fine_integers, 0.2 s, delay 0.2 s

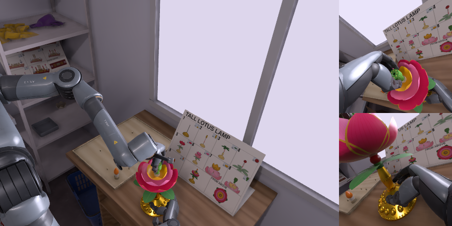R 514 -220 43, -3 91 -41, 97 12 19, 48, tips 21 17 124, 26 77 124, 6 85 125, -13 41 61. L 514 -205 244, 0 0 -100, -81 -58 0, 30, tips 17 -26 123, 26 -73 125, 6 -74 124, -13 -40 67. Base. Camera 66 -761 1034, 53 60 -60, 77 -64 5
51393,-21994,4310,-13423,-17165,-10791,4777,2149,1703,12379,2632,7739,12449,560,8520,12503,-1331,4121,6107,51430,-20538,24376,27960,-14322,46,3048,1687,-2631,12330,2587,-7270,12471,560,-7387,12442,-1312,-4032,6653,0,0,0

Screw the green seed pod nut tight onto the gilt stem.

51258,-22012,3213,-13583,-17092,-10493,3237,1681,2076,12326,2649,7716,12447,560,7730,12451,-1318,4125,6097,51491,-20571,24314,20217,-24128,-148,1195,1781,-3576,12113,2484,-6529,12364,560,-6648,12313,-1314,-4037,6246,1,0,-3
